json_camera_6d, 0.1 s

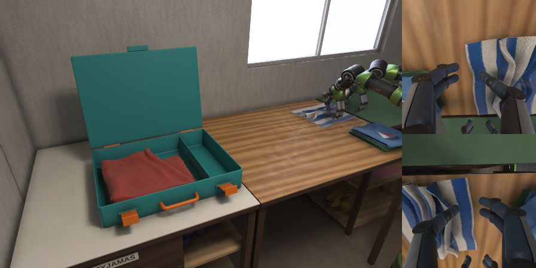R 830 -142 1455, 2 89 45, 46 40 -80, 36, tips 0 -27 145, 12 26 146, -12 27 146. L 678 -102 1378, 2 89 45, -25 -44 87, 35, tips 0 26 145, 12 -26 146, -12 -26 146. Base. Camera 620, -1 -89 -46
{"right": {"position": [0.830, -0.142, 1.455], "rotation": [0.890, -0.220, 0.400, 0.456, 0.397, -0.796], "gripper": 0.036, "thumb": [0.000, -0.027, 0.145], "index": [0.012, 0.026, 0.146], "middle": [-0.012, 0.027, 0.146]}, "left": {"position": [0.678, -0.102, 1.378], "rotation": [-0.969, 0.125, -0.213, -0.246, -0.435, 0.866], "gripper": 0.035, "thumb": [0.000, 0.026, 0.145], "index": [0.012, -0.026, 0.146], "middle": [-0.012, -0.026, 0.146]}, "base": [0.000, 0.000, 0.000]}

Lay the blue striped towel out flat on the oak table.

{"right": {"position": [0.820, -0.129, 1.478], "rotation": [0.890, -0.216, 0.402, 0.456, 0.391, -0.799], "gripper": 0.032, "thumb": [0.000, -0.024, 0.145], "index": [0.012, 0.024, 0.146], "middle": [-0.012, 0.025, 0.146]}, "left": {"position": [0.670, -0.091, 1.409], "rotation": [-0.965, 0.132, -0.228, -0.263, -0.425, 0.866], "gripper": 0.033, "thumb": [0.000, 0.024, 0.145], "index": [0.012, -0.024, 0.146], "middle": [-0.012, -0.025, 0.146]}, "base": [0.000, 0.000, 0.000]}
